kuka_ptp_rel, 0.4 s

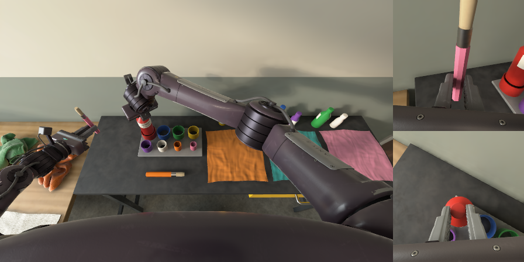R joints 65 -12 -74 57 -58 -43 99, 551 223 1028, 41 29 -87, 57 -82 0, 22. L joints -32 50 14 96 -18 15 -138, 505 423 993, 88 -32 -34, -34 -94 0, 15. Torso joints 871. Base. Head 0 57. Camera 125 4 1568, 54 0 -84, 0 -100 0

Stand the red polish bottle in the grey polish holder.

R: PTP_REL {A1 -0.60, A2 -0.11, A3 -3.51, A4 -1.78, A5 3.79, A6 2.17, A7 -0.98}
R: GRIP(16.7)
L: PTP_REL {A1 -0.03, A2 0.02, A3 0.06, A4 0.04, A5 -0.02, A6 -0.02, A7 0.05}
L: GRIP(9.1)
